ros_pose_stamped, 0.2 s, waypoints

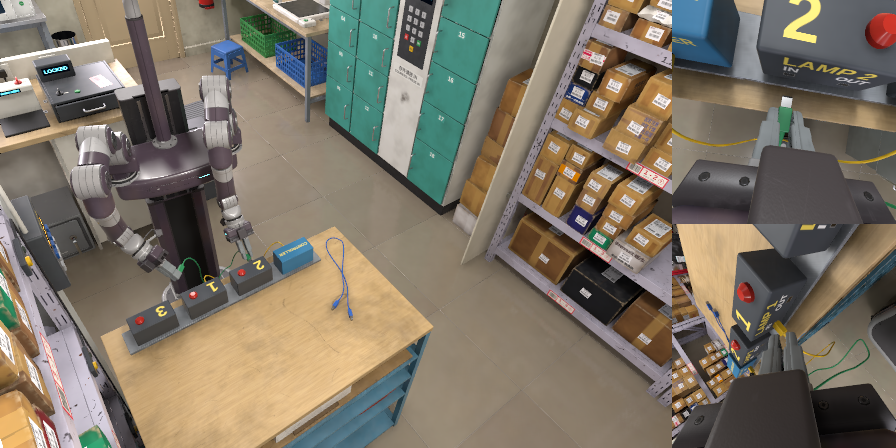R 379 -142 112, 48 52 -71, -46 -54 -71, 7. L 357 124 55, 51 5 -86, 8 -100 -1, 15. Base. Camera 1477 -242 1358, -59 40 -70, 52 85 5
right_pose: {position: {x: 0.3789, y: -0.1422, z: 0.1117}, orientation: {x: -0.865, y: 0.324, z: -0.145, w: 0.354}}
right_gripper: {position: 0.0068}
left_pose: {position: {x: 0.3573, y: 0.1243, z: 0.0545}, orientation: {x: -0.964, y: -0.036, z: -0.264, w: 0.014}}
left_gripper: {position: 0.0148}
base: {forward: 0.0000, left: 0.0000, turn_left: 0.000}

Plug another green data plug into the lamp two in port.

right_pose: {position: {x: 0.3799, y: -0.1420, z: 0.1113}, orientation: {x: -0.865, y: 0.324, z: -0.144, w: 0.355}}
right_gripper: {position: 0.0000}
left_pose: {position: {x: 0.3747, y: 0.1265, z: 0.0479}, orientation: {x: -0.964, y: -0.037, z: -0.263, w: 0.014}}
left_gripper: {position: 0.0002}
base: {forward: 0.0002, left: 0.0000, turn_left: 0.000}
